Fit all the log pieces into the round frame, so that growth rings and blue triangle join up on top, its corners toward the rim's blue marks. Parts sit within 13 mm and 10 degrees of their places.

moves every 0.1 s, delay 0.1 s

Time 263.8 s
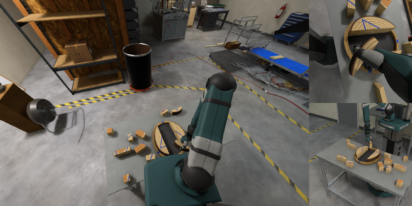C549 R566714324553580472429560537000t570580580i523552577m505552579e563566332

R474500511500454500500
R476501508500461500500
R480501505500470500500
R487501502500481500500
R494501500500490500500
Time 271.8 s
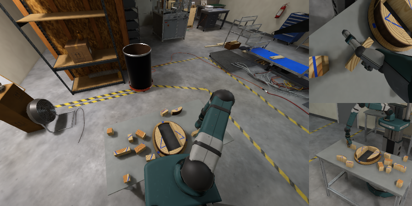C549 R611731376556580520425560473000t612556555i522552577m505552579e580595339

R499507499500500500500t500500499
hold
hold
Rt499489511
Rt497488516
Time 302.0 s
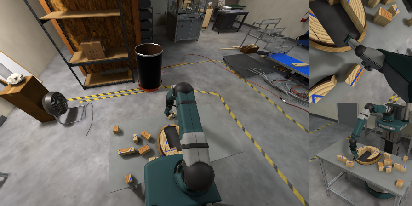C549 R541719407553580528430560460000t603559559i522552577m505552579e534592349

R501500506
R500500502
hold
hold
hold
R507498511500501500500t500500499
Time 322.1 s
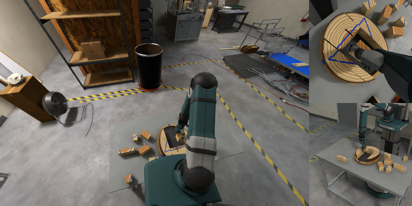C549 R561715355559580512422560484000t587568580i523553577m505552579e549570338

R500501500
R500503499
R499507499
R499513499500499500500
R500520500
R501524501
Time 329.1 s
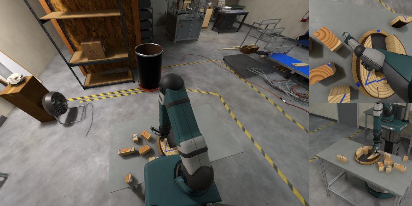C549 R506717330464580452548560563000t609556558i522552577m505552579e514570335

R460501503500540500500
R461501506500540500500
R463502508500541500500
R465502509500542500500
R468501511500544500500
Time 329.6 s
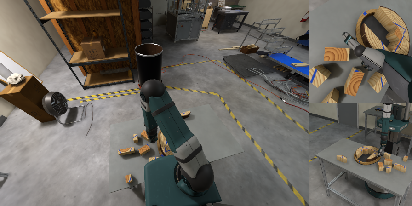C549 R483718333441580489579560514000t609556558i522552577m505552579e496571326

R471501514500544500500
R477501514500539500500
R483501512500531500500
R491501508500518500500
R497500504500507500500
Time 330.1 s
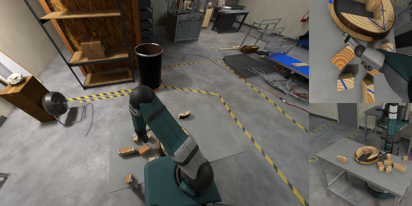C549 R469719341450580532568560457000t609556558i522552577m505552579e487574320

hold
hold
hold
R494503511t500501499
R487508521500501500500
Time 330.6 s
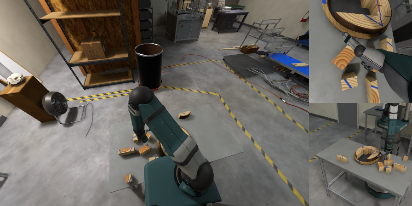C549 R468719343452580535565560453000t609556558i522552577m505552579e487574320

R486515523500502500500
R488522519
R493527511
R498528504t500500499
R500522500
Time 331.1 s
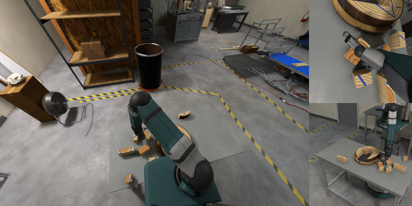C549 R462730352452580536564559452000t609557557i522552577m505552579e484585325

R501514499
R501507499t500501499
hold
hold
Rt501499499
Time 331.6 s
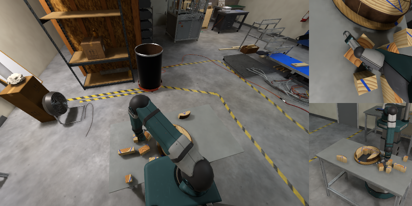C549 R462736352452580536564560452000t609558555i522552577m505552579e483592327

Rt500489510
Rt499489512
Rt492503515
Rt489513510
Rt486515508
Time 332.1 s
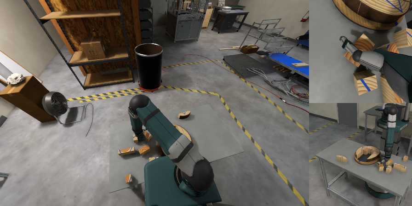C549 R462736352452580536564560452000t605552569i522552577m505552579e483591327

Rt484513508
Rt482511509
Rt482511506
Rt482511503
Rt483511501
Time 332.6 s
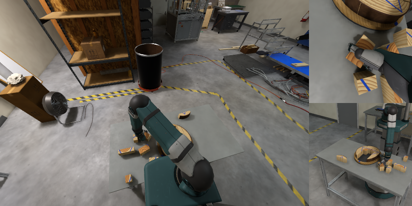C549 R462736352452580536564560452000t587568580i522552577m505552579e483591327

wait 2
Rt490507501
R500500500
R500495500
R500486500
R500471500
R501459499500499500500
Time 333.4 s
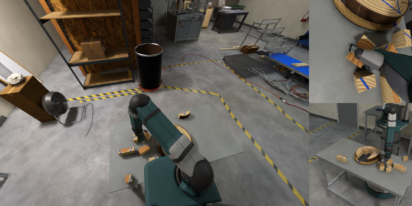C549 R462733352452580536564560452000t586568580i523553577m505552579e483589326

R505460495500492500500
R510468490500483500500
R519482484500469500500
R527494479500458500500
R533499479500454500500
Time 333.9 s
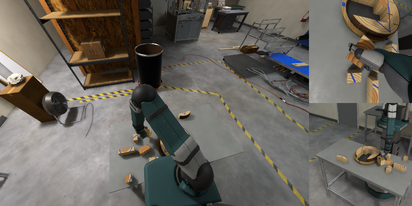C549 R466715348444580522574560471000t586568580i523553577m505552579e490572322

R537499480500455500500
R539499482500457499500
R540499485500457499500
R540500491500458499500
R539500496500460499500
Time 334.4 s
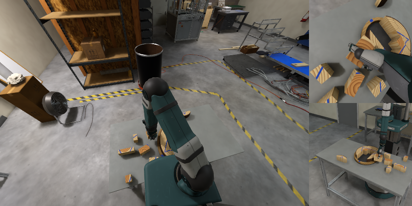C549 R486715336446580473571560536000t586568580i523553577m505552579e501568327

R538499501500460499500
R539499504500459499500
R539500506500460500500
R540500506500460500500
R540499507500458500500
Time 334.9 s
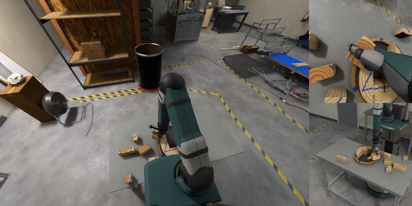C549 R509715335479580443528560575000t586568580i523553577m505552579e517568334

R540499508500457500500
R538499509500456500500
R536499511500455500500
R533499512500454500500
R530499513500453500500
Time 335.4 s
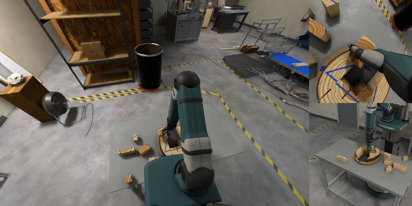C549 R532715340527580446465560571000t586568580i523553577m505552579e532568337

R525499513500452500500
R521499513500451500500
R517500512500451500500
R513500510500453500500
R507501507500464500500
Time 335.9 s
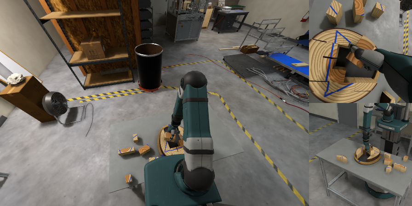C549 R546715349559580487422560516000t586568580i523553577m505552579e539569338

R503502503500476500500
R501502501500487500500
R501501501500495500500
hold
R500499500
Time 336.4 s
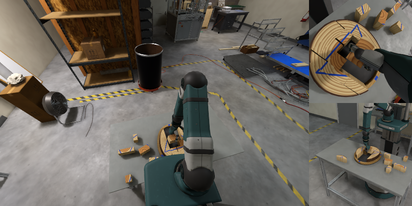C549 R548715352559580512422560484000t586568580i523553577m505552579e539569339

hold
hold
R500503499
R500508499
R500514500500501500500
R500520500
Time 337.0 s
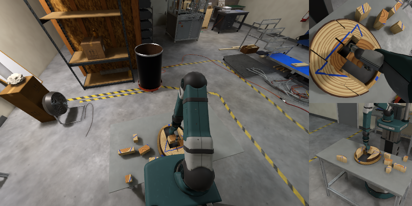C549 R548717352559580512422560484000t586568580i523553577m505552579e539571339

R500524500
R500526499
R500523499
R500519500
R500512500
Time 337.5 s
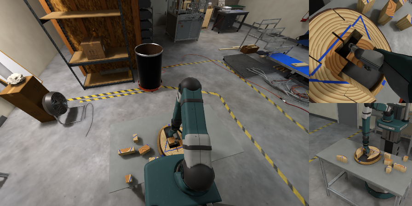C549 R548730352559580511422560485000t586568580i523553577m505552579e539582346

R500506500
R500503500
R500501500
hold
hold
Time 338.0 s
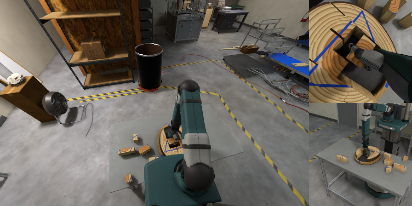C549 R548733352559580511422560484000t586568580i523553577m505552579e539586347

Rt514490494
Rt514490493
Rt514490493
Rt509492493
Rt505495495
Rt503496495
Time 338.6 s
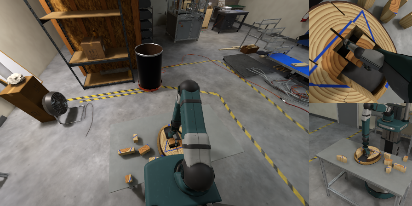C549 R548733352559580511422560485000t602557572i522552577m505552579e539586347

Rt503496496
Rt503496496
Rt501498497
Rt501500498
Rt500501498
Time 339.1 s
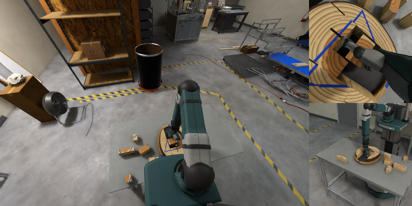C549 R548733352559580511422560485000t606551565i522552577m505552579e539586347

hold
Rt502502495
R500498502t502502495
R499497503
R500498499t500502498
R502499493500501500500t500502499
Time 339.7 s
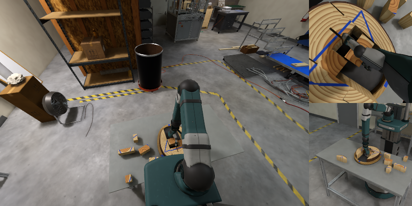C549 R548733352559580512422560485000t608554559i522552577m505552579e539586347

R503500487
R504500483500500500500t501501499
R504500484
R504500486
R503500490
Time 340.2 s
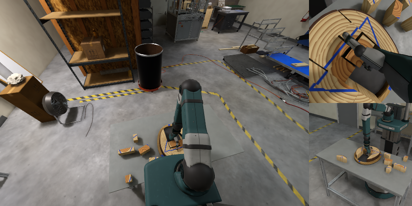C549 R550733345559580511422560485000t609556558i522552577m505552579e541585347

R501500494
R500499499
R499496503
R499491503
R499486502
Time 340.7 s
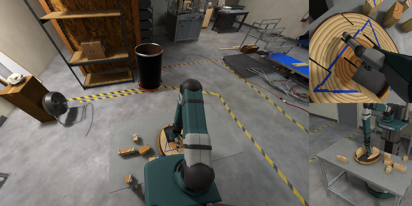C549 R550731344559580511422560485000t609556558i522552577m505552579e542584346

R496475502500498500500
R493466501500497500500
R493470500500497500500
R494480500500498500500
R496489500
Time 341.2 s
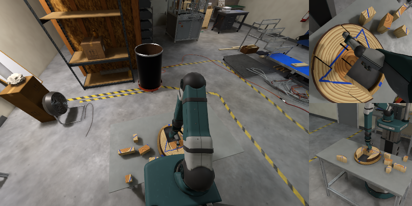C549 R548718345559580514422560482000t609556558i522552577m505552579e539571340

R498495501
Rt500501499
R500500500
hold
Rt500501499
